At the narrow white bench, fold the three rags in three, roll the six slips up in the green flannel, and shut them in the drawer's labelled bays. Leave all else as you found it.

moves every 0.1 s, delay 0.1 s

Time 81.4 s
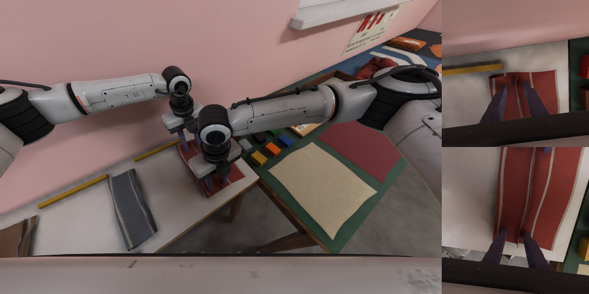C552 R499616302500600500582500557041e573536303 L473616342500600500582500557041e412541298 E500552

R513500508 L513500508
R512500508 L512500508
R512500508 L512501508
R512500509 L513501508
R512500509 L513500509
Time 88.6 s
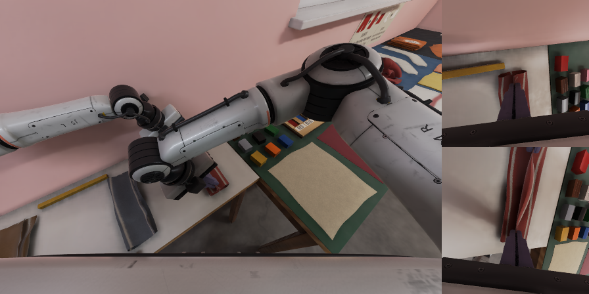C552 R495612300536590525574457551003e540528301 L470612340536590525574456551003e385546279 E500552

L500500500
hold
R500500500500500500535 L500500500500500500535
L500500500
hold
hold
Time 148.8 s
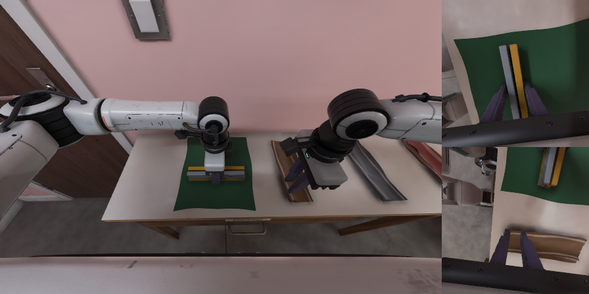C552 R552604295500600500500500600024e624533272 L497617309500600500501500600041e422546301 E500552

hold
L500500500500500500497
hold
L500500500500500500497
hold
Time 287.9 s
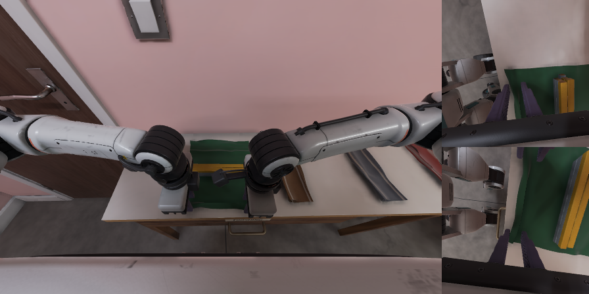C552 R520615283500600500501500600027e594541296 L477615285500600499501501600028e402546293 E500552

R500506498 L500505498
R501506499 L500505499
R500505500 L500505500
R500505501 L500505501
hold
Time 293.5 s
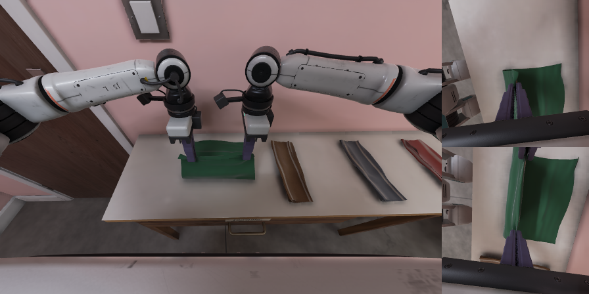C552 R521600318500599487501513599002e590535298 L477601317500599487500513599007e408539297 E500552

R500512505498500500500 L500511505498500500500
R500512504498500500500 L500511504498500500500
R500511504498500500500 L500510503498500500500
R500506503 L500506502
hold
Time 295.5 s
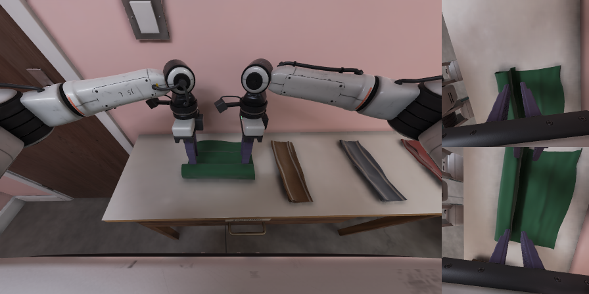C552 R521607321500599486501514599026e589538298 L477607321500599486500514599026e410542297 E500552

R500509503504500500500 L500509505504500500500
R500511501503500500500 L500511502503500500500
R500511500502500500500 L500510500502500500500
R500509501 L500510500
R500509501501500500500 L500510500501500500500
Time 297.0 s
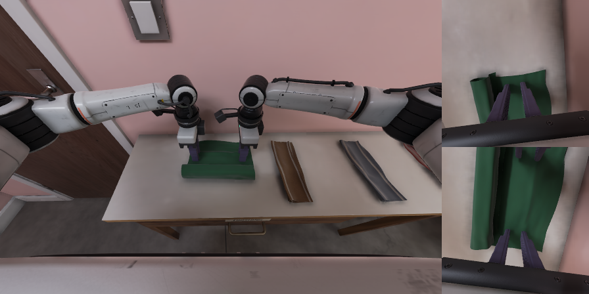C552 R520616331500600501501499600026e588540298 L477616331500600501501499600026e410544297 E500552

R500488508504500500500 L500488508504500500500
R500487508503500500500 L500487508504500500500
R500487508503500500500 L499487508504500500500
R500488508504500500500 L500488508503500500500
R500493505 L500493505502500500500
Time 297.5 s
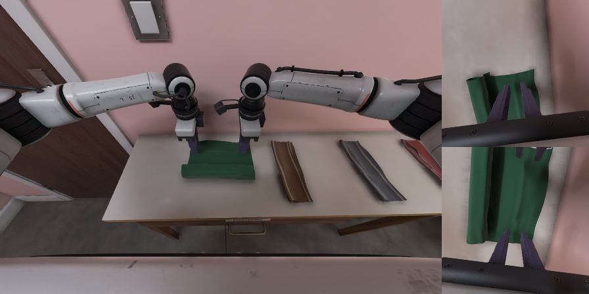C552 R521609335500600508501492600026e589537298 L477609336500600508501492600026e409541297 E500552

hold
hold
R501501505501500500500 L499501505501500500500
R503502511502500500500 L498502511502500500500
R503503513502500501500 L497503513502500500500
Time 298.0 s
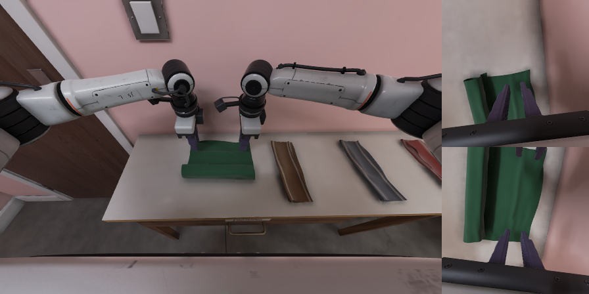C552 R521609338500599510501490599026e589537299 L476609339500599510501490599026e410541297 E500552

R503503513502500501500 L497503513502500500500
R504502513502500500500 L498503513502500500500
R503502513503500500500 L498503512503500500500
R502505510 L498505510
R502507507 L498507507
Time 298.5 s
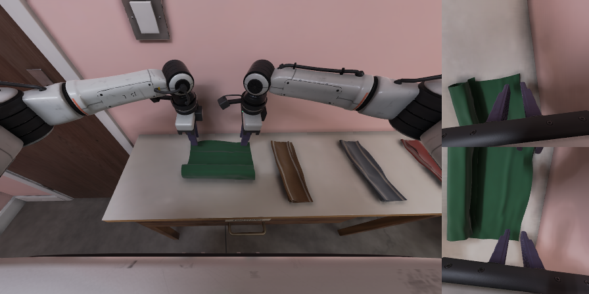C552 R523610345499599514501486599026e589538299 L475611345500599514501486599026e410541298 E500552

R502508506501500500500 L499508506501500500500
R502508505502500500500 L499508505502500500500
R501508503 L499508503
R500509502 L500508501
R500510501 L500509500
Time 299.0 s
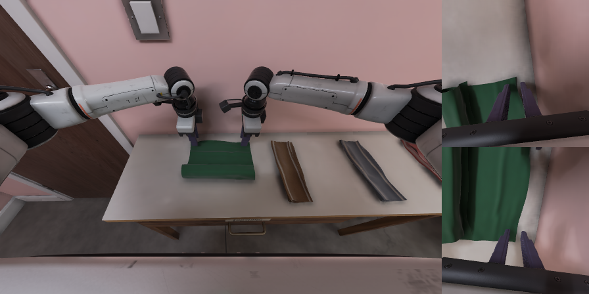C552 R523615347499599516501484599026e588541298 L475615347500599516501484599026e411544297 E500552

R500509500 L500508500
Re498498501 L500505500
R500501500 L500502500
R500500500
hold
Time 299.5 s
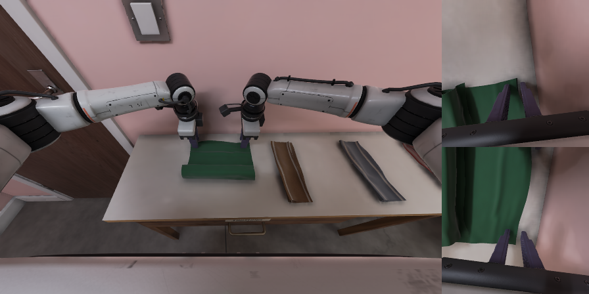C552 R523618347499599516501484599026e588541298 L475618347500599516501484599026e411545297 E500552

R500500500500500500496 L500500500500500500496
hold
hold
L500500500500500500496
R500500500500500500496
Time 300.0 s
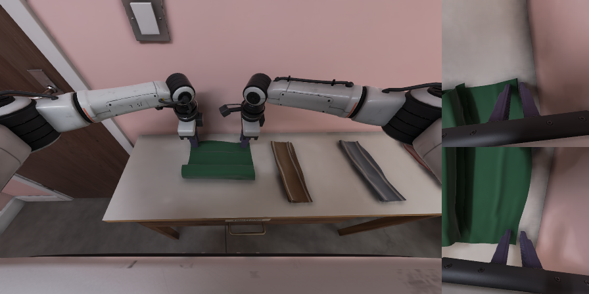C552 R523618347499599516501484599022e588541298 L475618347500599516501484599018e411545297 E500552

L500500500500500500496
R500500500500500500496
L500500500500500500496
R500500500500500500496
L500500500500500500497
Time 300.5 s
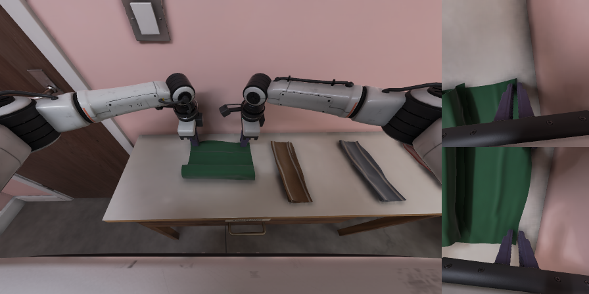C552 R523618347499599516501484599010e588541298 L475618347500599516501484599010e411545297 E500552

R500500500500500500497
L500500500500500500497
R500500500500500500497
hold
hold
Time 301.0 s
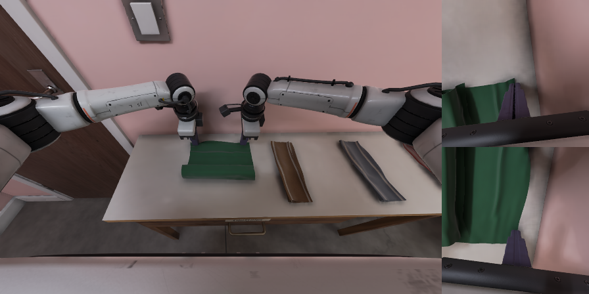C552 R523618347499599516501484599000e588541298 L475618347500599516501484599002e411545297 E500552

hold
L500500500500500500505
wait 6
R500498499498500500528
R500496498497500500500
R500495498497500500500
R500496498496500500500
R500498497493500499500
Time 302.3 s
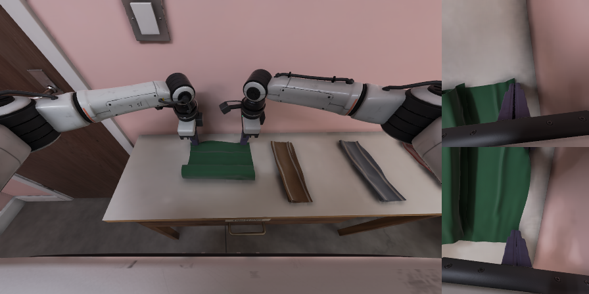C552 R523616346499599511501489599021e587541299 L475618347500599516501484599002e411545297 E500552

R499501496492500499500
R499503497494500500500
R500503499
R500503500
R500504500
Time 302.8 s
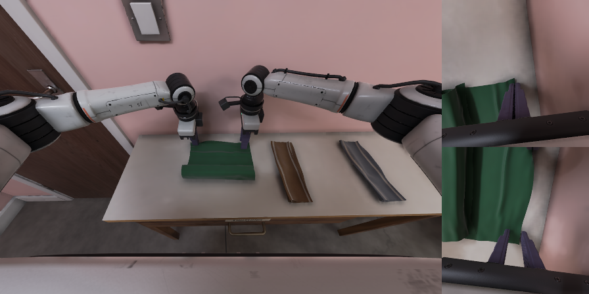C552 R523617345500600502501498600028e584541300 L475618347500599516501484599002e411545297 E500552

R501505500
R501505500
R500504501
hold
hold
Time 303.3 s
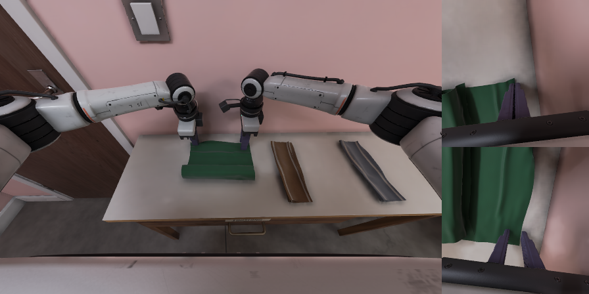C552 R523619345500600502501498600028e584542300 L475618347500599516501484599002e411545297 E500552

hold
R500501500500500500496
hold
R500501500500500500496
R500501500500500500496
hold
R500501500500500500496
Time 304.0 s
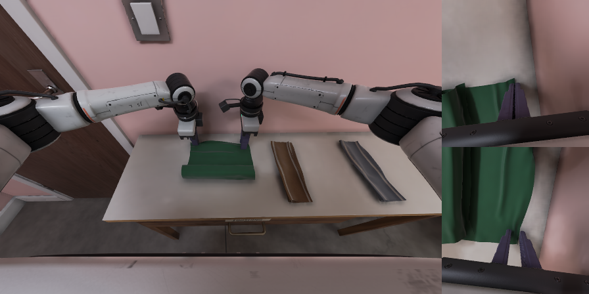C552 R523619345500600502501498600021e584542300 L475618347500599516501484599002e411545297 E500552

hold
R500501500500500500496
hold
R500501500500500500497
hold
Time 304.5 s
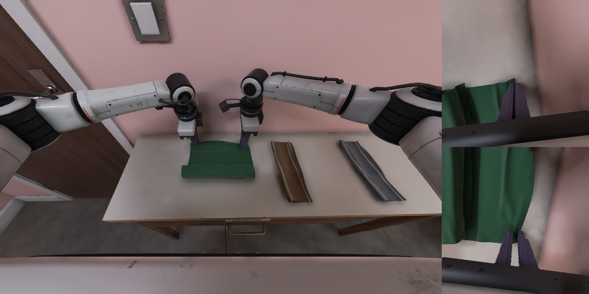C552 R523619345500600501501499600010e584542300 L475618347500599516501484599002e411545297 E500552

R500501501500500500497
hold
R500501500500500500497
hold
hold
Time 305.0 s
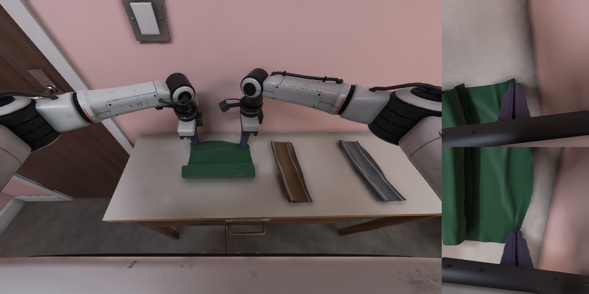C552 R523619345500600501501499600002e583542300 L475618347500599516501484599002e411545297 E500552

hold
hold
R500502500500500500505
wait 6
R500497499501500500500 L500496500499500500500
R500492497 L500492500498500500500
R500489497501500500500 L500490500497500500500
R500488497501500500500 L499490500
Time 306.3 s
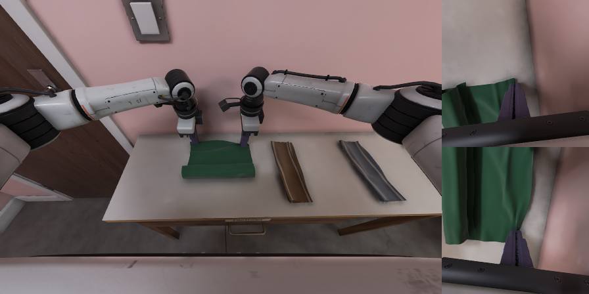C552 R523616344500600503501497600002e585541300 L474615347500599513501487599002e411544298 E500552

R500489497502500500500 L499489499498500500500
R500489497 L499488497
R500489497502500500500 L499487496498500500500
R500489497502500500500 L499487496
R500489497502500500500 L499487496498500501500
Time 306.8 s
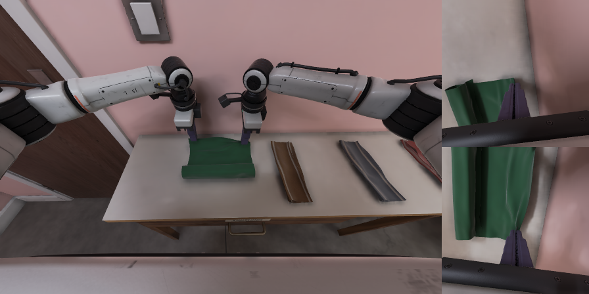C552 R523610342500600506501494600002e587539299 L474609346500599510501490599002e411541298 E500552

R500488497502500500500 L500487496
R500488495 L500486494498500500500
R500488493499500500500 L499486491
R500488492498500500500e503492500 L499486490499500500500
R500489491498500500500 L499486490498500500500
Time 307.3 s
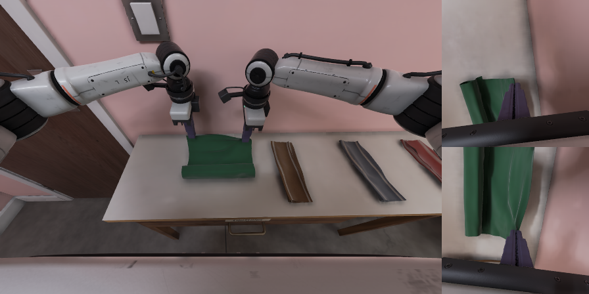C552 R523604340500600508501492600002e589536298 L474601342500600508501492600002e410538298 E500552

R500488491498500500500 L499486491498500500500e498490500
R500488491498500500500 L499486490498500500500
R501490490498500499500 L500489488498500500500
R501492489498500499500 L500490487498500500500
R500492488497500500500 L499491486497500500500
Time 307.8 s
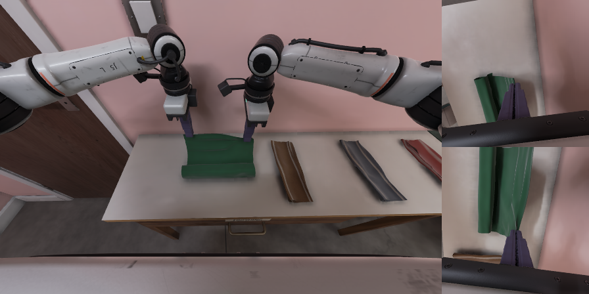C552 R523597334500600504501496600002e590531298 L474593336500600504501496600002e408533297 E500552

R500492488497500500500 L499491485497500500500
R500492488498500500500 L499490485497500501500
R500493488498500500500 L499490486
R501494487 L500493486499500500500
R501496488 L499496486499500500500
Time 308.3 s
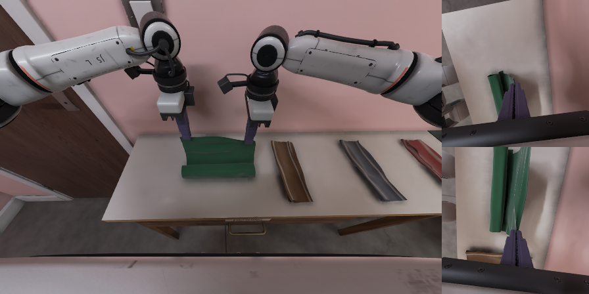C552 R523593327500600500501500600003e592530297 L473588328500600501501499600002e406531296 E500552

R500497488e504496498 L499497486
R501497488e504496498 L500497486
R501497488e504497498 L500496486
R500498489e501496499 L499496487
R500499494e502499499 L499498492
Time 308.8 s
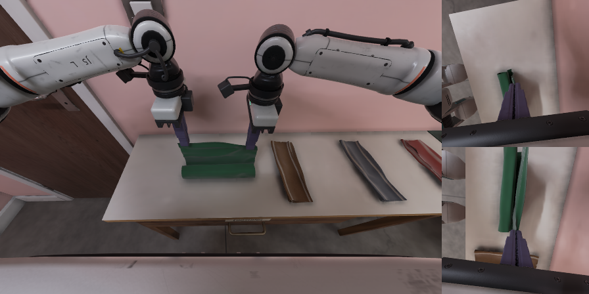C552 R523591320500600500501500600003e594528296 L473586320500600500501500600002e403530295 E500552

R501499498
hold
hold
hold
R500501495 L500501493
R501501489 L500501486
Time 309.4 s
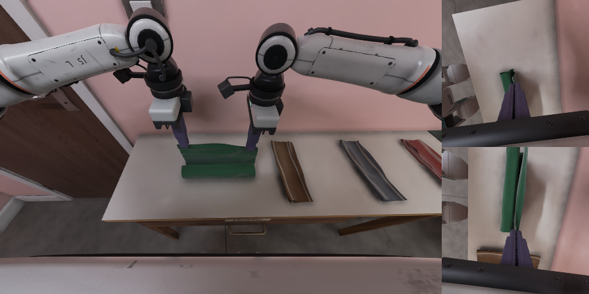C552 R523591320500600500501500600003e595528296 L473586319500600500501500600002e403530294 E500552

R501501486 L500501483
R501502487 L500501484
R500503489 L499503486500500500500
R500503490 L499504487
R500503491501500499500 L499504488501500500500
